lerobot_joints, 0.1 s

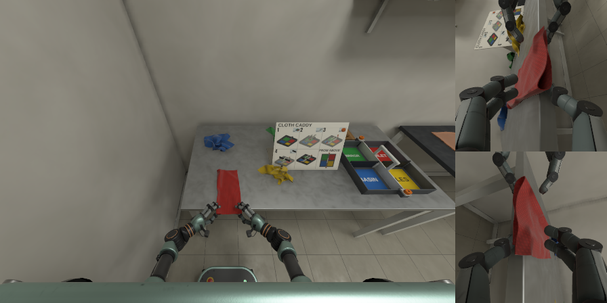R joints -11 -1 64 106 -49 -115, 423 -57 815, 65 73 -21, 31 0 95, 38, tips 0 -28 145, 12 27 147, -12 27 147. L joints -12 -1 65 105 -49 -115, 423 55 817, 65 -73 -22, -31 0 -95, 38, tips 0 28 146, 12 -27 146, -12 -27 147. Torso joints 851. Base. Head 0 49. Camera 130 0 1610, 66 0 -75, 0 -100 0
{"right_j1.pos": -11.1, "right_j2.pos": -1.0, "right_j3.pos": 64.0, "right_j4.pos": 106.0, "right_j5.pos": -49.5, "right_j6.pos": -115.4, "right_grip.pos": 30, "right_thumb_x.pos": 0.0, "right_thumb_y.pos": -28.0, "right_thumb_z.pos": 145.2, "right_index_x.pos": 11.5, "right_index_y.pos": 27.1, "right_index_z.pos": 146.5, "right_middle_x.pos": -11.5, "right_middle_y.pos": 27.3, "right_middle_z.pos": 146.6, "left_j1.pos": -11.6, "left_j2.pos": -1.3, "left_j3.pos": 64.9, "left_j4.pos": 105.3, "left_j5.pos": -49.0, "left_j6.pos": -115.0, "left_grip.pos": 30, "left_thumb_x.pos": 0.0, "left_thumb_y.pos": 27.9, "left_thumb_z.pos": 145.8, "left_index_x.pos": 11.5, "left_index_y.pos": -27.0, "left_index_z.pos": 146.4, "left_middle_x.pos": -11.5, "left_middle_y.pos": -26.8, "left_middle_z.pos": 146.7, "t1.pos": 850.6, "forward.pos": 0.0, "left.pos": 0.0, "turn_left.pos": 0.0, "pan.pos": 0.0, "tilt.pos": 48.6}

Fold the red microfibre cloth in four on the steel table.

{"right_j1.pos": -11.0, "right_j2.pos": -1.0, "right_j3.pos": 63.7, "right_j4.pos": 106.2, "right_j5.pos": -49.5, "right_j6.pos": -115.7, "right_grip.pos": 27, "right_thumb_x.pos": 0.0, "right_thumb_y.pos": -26.5, "right_thumb_z.pos": 145.4, "right_index_x.pos": 11.5, "right_index_y.pos": 25.5, "right_index_z.pos": 146.7, "right_middle_x.pos": -11.5, "right_middle_y.pos": 25.7, "right_middle_z.pos": 146.7, "left_j1.pos": -11.4, "left_j2.pos": -1.3, "left_j3.pos": 64.6, "left_j4.pos": 105.5, "left_j5.pos": -49.0, "left_j6.pos": -115.2, "left_grip.pos": 27, "left_thumb_x.pos": 0.0, "left_thumb_y.pos": 25.2, "left_thumb_z.pos": 144.9, "left_index_x.pos": 11.5, "left_index_y.pos": -25.8, "left_index_z.pos": 146.4, "left_middle_x.pos": -11.5, "left_middle_y.pos": -24.8, "left_middle_z.pos": 145.7, "t1.pos": 850.6, "forward.pos": -0.1, "left.pos": -0.3, "turn_left.pos": 0.0, "pan.pos": 0.0, "tilt.pos": 48.6}
